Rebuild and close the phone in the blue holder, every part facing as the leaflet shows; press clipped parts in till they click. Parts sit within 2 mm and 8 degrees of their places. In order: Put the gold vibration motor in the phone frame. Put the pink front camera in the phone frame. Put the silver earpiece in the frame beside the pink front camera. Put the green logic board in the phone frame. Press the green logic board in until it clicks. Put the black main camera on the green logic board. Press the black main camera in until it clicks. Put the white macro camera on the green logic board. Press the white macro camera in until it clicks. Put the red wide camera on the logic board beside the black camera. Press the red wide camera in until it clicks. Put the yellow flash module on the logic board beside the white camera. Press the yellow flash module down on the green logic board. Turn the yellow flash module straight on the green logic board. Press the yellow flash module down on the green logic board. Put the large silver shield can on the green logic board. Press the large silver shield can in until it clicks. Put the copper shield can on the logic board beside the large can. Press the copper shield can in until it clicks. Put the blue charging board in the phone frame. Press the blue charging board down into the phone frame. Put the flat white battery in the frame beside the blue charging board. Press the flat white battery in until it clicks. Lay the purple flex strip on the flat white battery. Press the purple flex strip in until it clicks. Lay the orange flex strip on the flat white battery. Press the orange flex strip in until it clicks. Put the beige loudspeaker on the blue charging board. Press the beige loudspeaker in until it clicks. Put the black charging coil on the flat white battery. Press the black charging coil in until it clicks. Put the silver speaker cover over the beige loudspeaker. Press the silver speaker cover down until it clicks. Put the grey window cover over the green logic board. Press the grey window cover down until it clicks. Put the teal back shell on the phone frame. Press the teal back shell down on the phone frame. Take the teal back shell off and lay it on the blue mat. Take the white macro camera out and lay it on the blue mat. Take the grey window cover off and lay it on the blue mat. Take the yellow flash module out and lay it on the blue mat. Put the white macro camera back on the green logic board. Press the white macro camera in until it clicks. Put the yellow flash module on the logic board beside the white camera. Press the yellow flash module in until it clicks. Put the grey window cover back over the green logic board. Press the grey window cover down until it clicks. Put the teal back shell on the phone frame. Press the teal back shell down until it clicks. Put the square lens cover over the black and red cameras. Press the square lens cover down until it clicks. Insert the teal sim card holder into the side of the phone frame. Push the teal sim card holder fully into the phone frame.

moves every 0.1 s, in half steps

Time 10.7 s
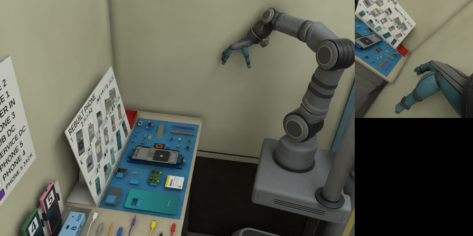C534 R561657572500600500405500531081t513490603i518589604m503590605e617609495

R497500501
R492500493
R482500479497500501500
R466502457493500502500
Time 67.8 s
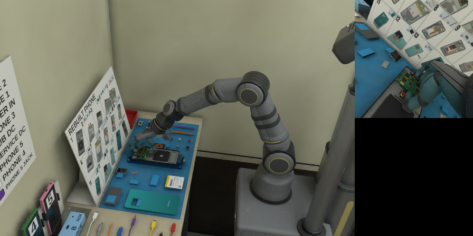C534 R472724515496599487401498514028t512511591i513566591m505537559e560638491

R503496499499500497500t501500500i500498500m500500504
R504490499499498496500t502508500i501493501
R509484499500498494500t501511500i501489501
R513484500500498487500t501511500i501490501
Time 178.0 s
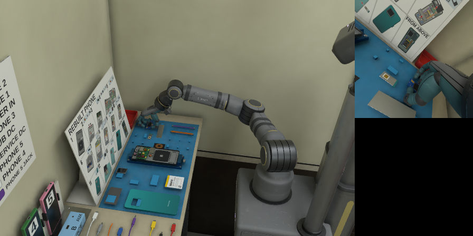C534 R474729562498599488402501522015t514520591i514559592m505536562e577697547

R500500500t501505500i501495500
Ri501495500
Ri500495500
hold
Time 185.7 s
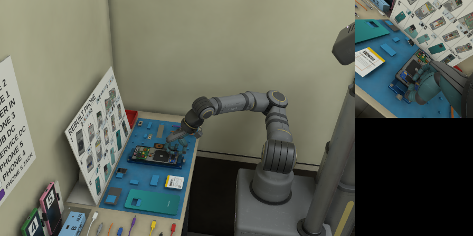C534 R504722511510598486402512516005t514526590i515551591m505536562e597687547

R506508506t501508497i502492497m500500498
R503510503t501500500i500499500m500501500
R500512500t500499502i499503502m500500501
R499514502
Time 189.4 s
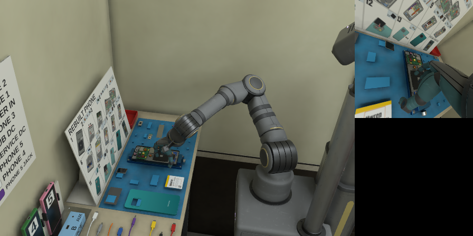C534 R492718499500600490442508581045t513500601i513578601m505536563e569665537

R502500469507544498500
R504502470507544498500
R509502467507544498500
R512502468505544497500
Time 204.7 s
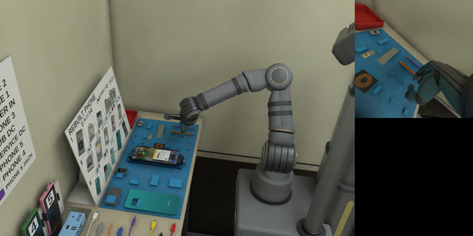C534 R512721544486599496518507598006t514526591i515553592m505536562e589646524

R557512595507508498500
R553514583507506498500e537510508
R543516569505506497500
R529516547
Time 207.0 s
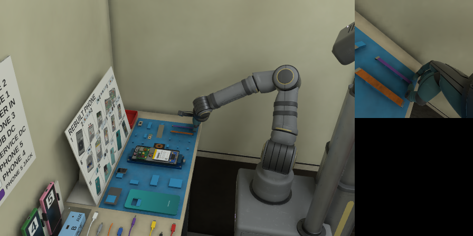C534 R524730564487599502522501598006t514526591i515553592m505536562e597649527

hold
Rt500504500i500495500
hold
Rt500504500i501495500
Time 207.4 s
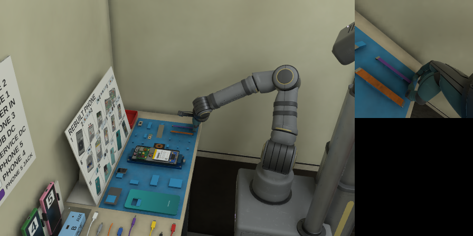C534 R524730564487599502522501598002t514528591i515550592m505536562e597649527

Rt500503500i501494500
hold
Rt500500499
Rt500501498i500498498
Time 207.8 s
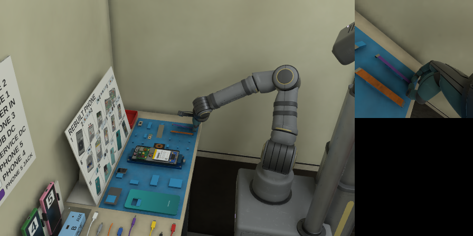C534 R524730564487599502522501598000t514530591i516546593m505536562e597649527

Rt501503498i501497497m500500498
R500498500t501503498m500500497
R500494500t501505498i501496498
R497484495m500500497
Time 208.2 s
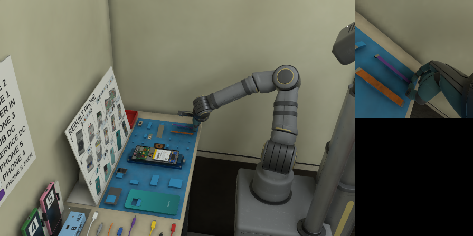C534 R524730564487599502522501598000t515529591i516546592m506536560e597649527

R494472487m500500497
R484464465501500498500
R473462441
R462466416499500496500m500501498e470484484
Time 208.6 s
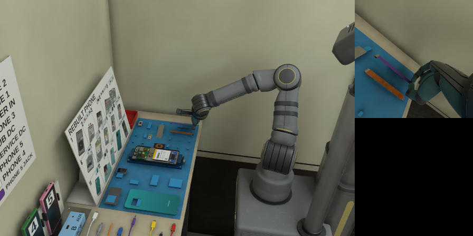C534 R522724558487599502522501598000t515529591i516546592m506536557e596646524

R456472402497502495500e458488486
R452478396497502495500e447490489
R453484394497500495500
R451490391497500495500
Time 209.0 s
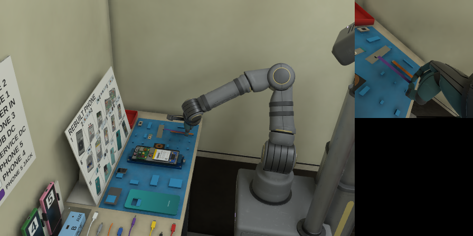C534 R514720540490599501523501597000t515529591i516546592m506537555e588644522

R453494392497500495500
R451496391497500495500
R453500394497500495500
R456504402497500495500
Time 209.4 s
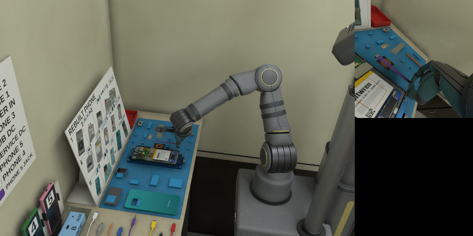C534 R507719523493600501523501597000t515529591i516546592m506537555e574643518

R463506414
R471508436499500497500
R480510458
R488508477
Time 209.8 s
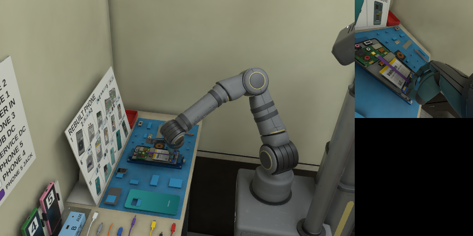C534 R500721507495600500523501597000t515529591i516546592m506537555e564646515

R494506487
hold
R499502497
hold
hold
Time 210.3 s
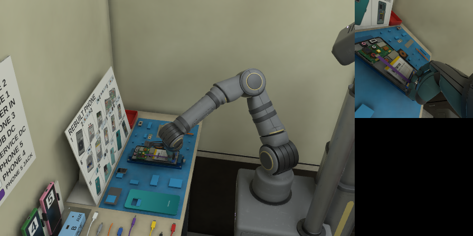C534 R499721506495600500523501597000t515529591i516546592m506537555e562646515

hold
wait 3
R500504500503500497500
R500506500506502496500
R500508500508502496500
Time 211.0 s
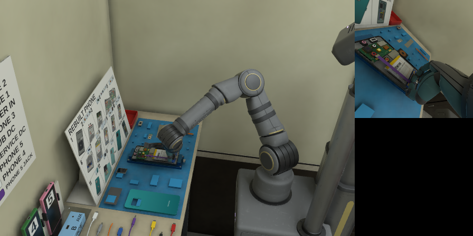C534 R499722506497600502524499597000t515529591i516546592m506537555e561647515

R501508503509504497500
R501508503
R499506502t500503499i500496498
R500504500t500501499i500499499
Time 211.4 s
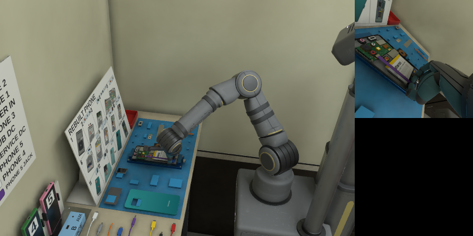C534 R500723506498600505525495597000t515529591i516546592m506537555e559647514

Rt500499500i500501500
Rt500498500i500502500
hold
R499496502
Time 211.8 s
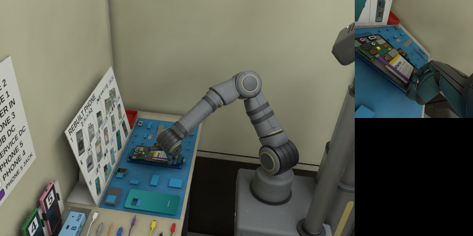C534 R500724506498600505525495597002t515529590i516548592m506537555e559647514

R497492501t500497500i500502500
R492486499497500501500t500495500i500504500e503502505
R482484498492498506500t500498500i499505500m500500503
R465486497486498510500m500500505
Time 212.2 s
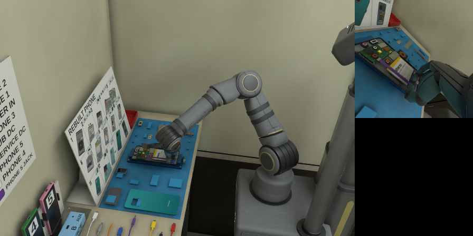C534 R498721505496600502524499597007t515525590i515552592m506537557e559648515

R453488495482498515500t500501500i499502499
R449492494480500515500m500500504
R453496495482498515500
R465498497486498510500
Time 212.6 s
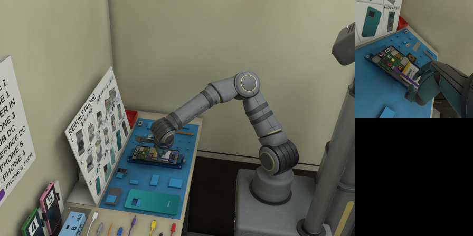C534 R489720504487599491523512597007t515526590i515553591m506537561e558649516

R475498498491498508500m500500501
R488498498494500504500
hold
hold
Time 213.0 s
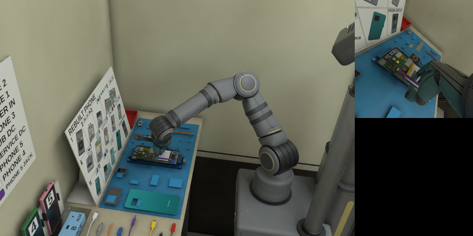C534 R487720503485598488523515596007t515526590i515553591m506537562e558650517

R499500502
hold
R499502502
R500508500500498500500
R500514500502496501500
R500516500
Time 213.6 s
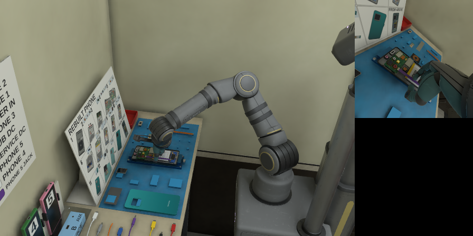C534 R487721504485598488522515596007t515526590i515553591m506537562e558650518

R500516500
R500518500
R500522500
R499526497
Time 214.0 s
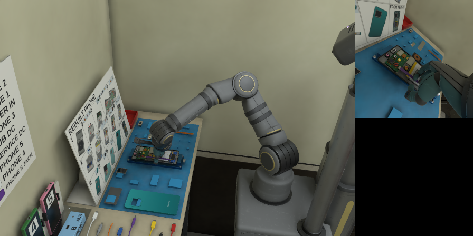C534 R487723504484598489521514597006t515526590i515552590m506537562e557651518

R499530496i499501503
Ri499502505
R498528493497498497500i499503506
Ri498504507
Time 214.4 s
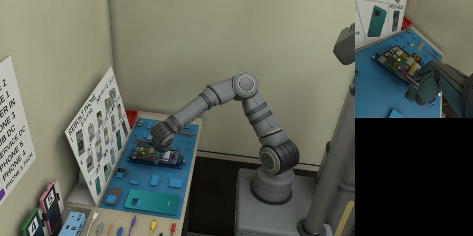C534 R487724504484598491521512597005t515526590i516550587m506537562e557651517

R498526493i498505508
R498516493
R497504495i498506509
R497496495i498507508
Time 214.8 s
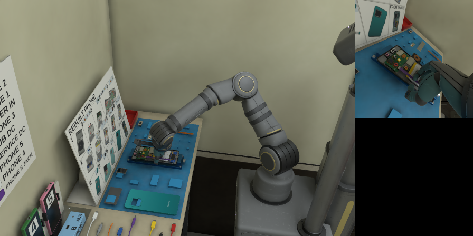C534 R487724504485598491520512597005t515526590i515551590m506537562e557651517

R499488496i498507507
R499484497i498507505
R500482500e506498506
R499484502i499503500
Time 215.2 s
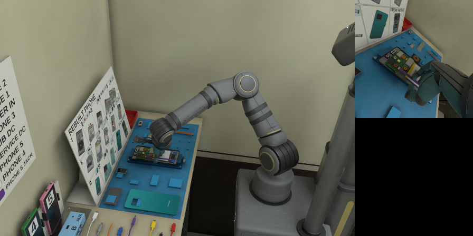C534 R487721503485598489520514597009t515526590i513558597m506537562e558650517

Ri501497496
Ri501495495
hold
hold
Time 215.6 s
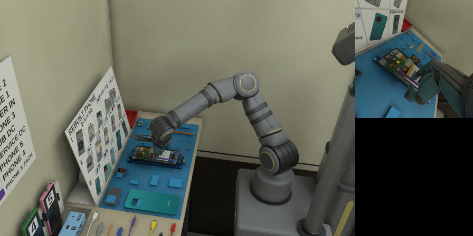C534 R487720504485598489520514597007t515526590i514554593m506537562e558650518

R511500516
R526500536502500501500
R546500564504502499500
R559502583506502500500
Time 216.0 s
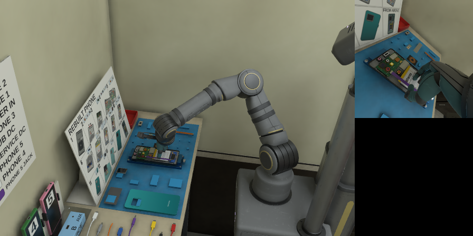C534 R490720509485598490520513597007t515526590i515554592m506537562e563648519

R568504596507502498500
R572504601507502498500e584484513
R574504602508502496500e582488512
R576506603508502496500
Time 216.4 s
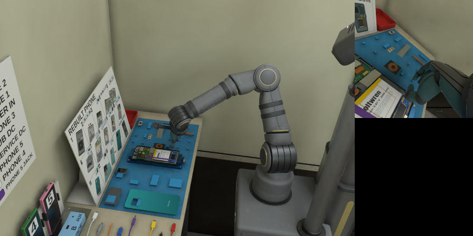C534 R503721527486599494522509597007t515526590i515554592m506537562e578645521

R574508602509500497500
R573512600509500499500
R565514591507502498500
R557516577507502498500
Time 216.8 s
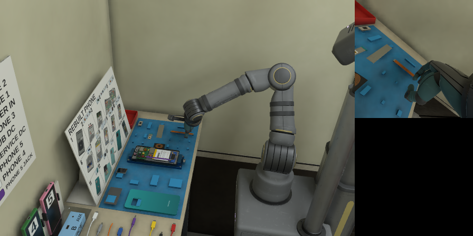C534 R516723545487599499522504597007t515526590i515554592m506537562e591644522

R537516554
R523516533
R510512516
R506508508
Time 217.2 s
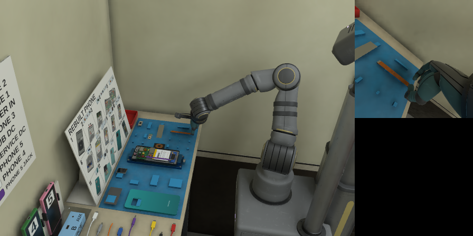C534 R522725552488599501523502597007t515526590i515554592m506537562e595645522

R503504505
hold
hold
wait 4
R500510500503502499500
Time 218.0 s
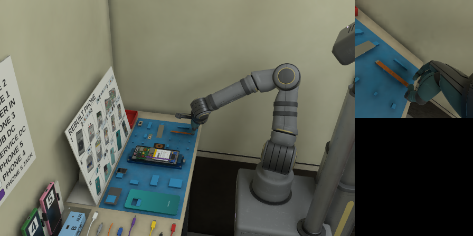C534 R522726553488599501523502597007t515526590i515554592m506537562e595645522

R500516500503504499500
R500520500503504499500
R500518500
R500514500
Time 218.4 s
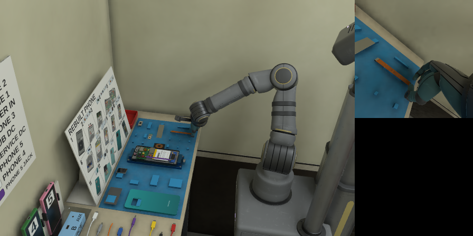C534 R522729553488599503525500597007t515526590i515554592m506537562e593645523

R498508499
R498504499
hold
hold
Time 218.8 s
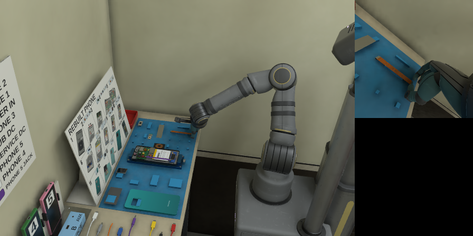C534 R522730553488599503525500597007t515526590i515554592m506537562e592645523

hold
Rt500502500i501494499
hold
Rt500502500
Rt500502500i501495500
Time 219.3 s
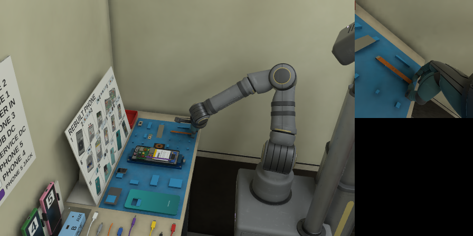C534 R522730553488599503525500597003t515528591i516548591m506537562e592645523

Rt500502500i500496500
Rt500503500i500496500
Rt500499500i499500500
Rt500502498i500498498
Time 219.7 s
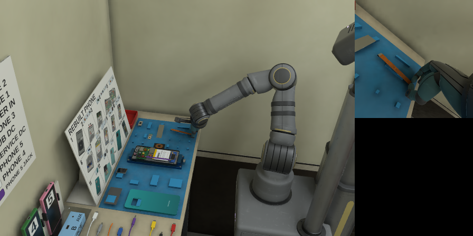C534 R522730553488599503525500597000t515528591i516546592m506537562e592645523

Rt501503498i501497498m500500497
Rt501504498i501496498
R500498500
R500494500t500504498m500500497
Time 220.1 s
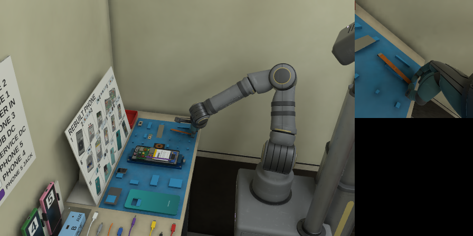C534 R522730553488599503525500597000t515528591i516545592m506537559e592645523

R497484497
R493470489m500500497e504496493
R482460471499500497500e497494491
R467456445e480492489
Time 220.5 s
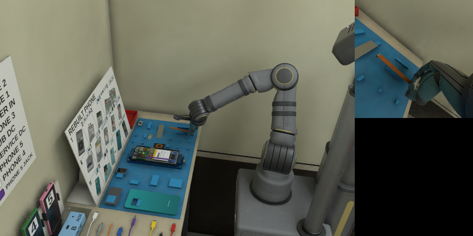C534 R521725550489599502525500597000t515528590i516545592m506537556e593644522

R452462421497498495500
R442470407497498495500
R440480400498498493500
R439488398498498493500
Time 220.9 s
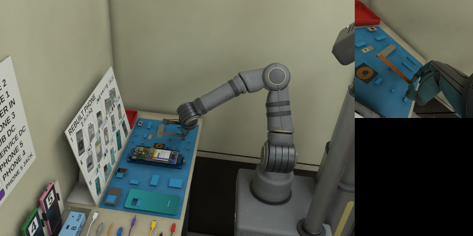C534 R512720536492600502524500597000t515528590i516545592m506537556e584643520

R443498404497498495500
R450504416496498494500
R462508437
R475510460
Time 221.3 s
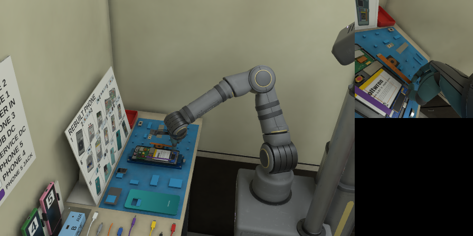C534 R503720519495600500523501597000t515528590i516545592m506537556e571644518

R486510479
R493508489
hold
R499502497
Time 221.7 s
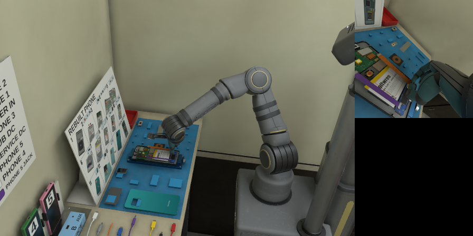C534 R501722517495600500523501597000t515528590i516545592m506537556e568645518

hold
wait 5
R499506502503498497500
R501512503504494493500
R499512502
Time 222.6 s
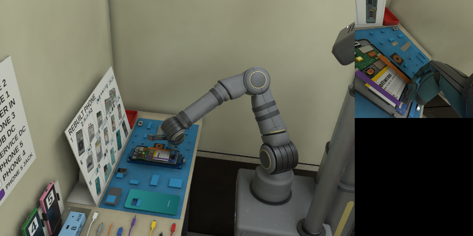C534 R501723517497600501521499598000t515528590i516545592m506537556e567646518

R499508502t500503499i500497499m500500499
R499504502t500501500i500499500m500500499
Rt500499500i500501500m500500501
R500498500m500500501
